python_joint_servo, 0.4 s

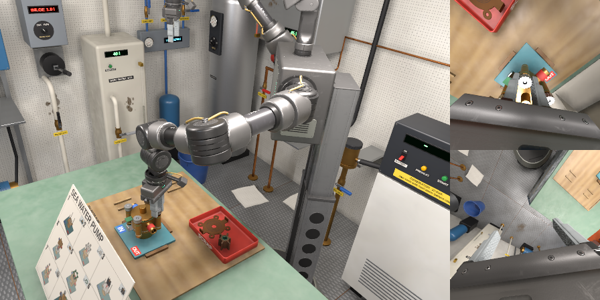R joints 141 8 -141 64 -84 62 125, 573 -241 543, 0 0 -100, 0 100 0, 110. L joints 92 54 -110 101 -72 -3 118, 488 412 132, 0 1 -100, 31 95 1, 25. Torso joints 886. Base. Camera 236 1295 909, 4 -86 -51, -99 -9 7
right.servo_j([2.468, 0.131, -2.466, 1.124, -1.474, 1.079, 2.184])
right.gripper.move(0.110)
left.servo_j([1.610, 0.950, -1.916, 1.759, -1.260, -0.044, 2.055])
left.gripper.move(0.025)
torso.move(0.886)
base.move(0.000, 0.000, 0.000)

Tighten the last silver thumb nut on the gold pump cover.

right.servo_j([2.469, 0.132, -2.465, 1.125, -1.474, 1.078, 2.184])
left.servo_j([1.667, 0.940, -2.013, 1.767, -1.199, -0.016, 1.043])
left.gripper.move(0.000)
